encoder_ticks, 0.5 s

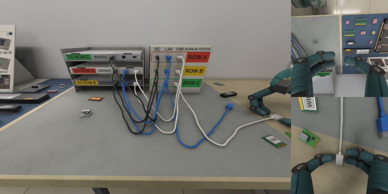R joints 94 92 -97 119 82 -62 30, 410 -370 -1, 4 -6 -100, 94 33 1, 26, tips 0 -22 129, 12 21 130, -12 21 131. L joints 89 105 -48 120 109 -93 -54, 399 360 243, 9 -1 -100, 10 100 0, 19, tips 0 19 129, 12 -18 131, -12 -17 130. Torso joints 429. Base. Head 0 29. Camera 193 0 190, 88 0 -48, 0 -100 0
3115,3097,943,3400,2983,1347,2394,26,0,-22,129,12,21,130,-12,21,131,3055,3241,1497,3409,3292,987,1434,19,0,19,129,12,-18,131,-12,-17,130,429,0,0,2048,2047,2374

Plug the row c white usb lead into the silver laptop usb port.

3114,3095,942,3399,2981,1348,2395,13,0,-16,129,12,14,131,-12,12,131,3056,3240,1498,3409,3292,986,1435,20,0,20,130,12,-18,131,-12,-17,130,429,0,0,2048,2049,2374
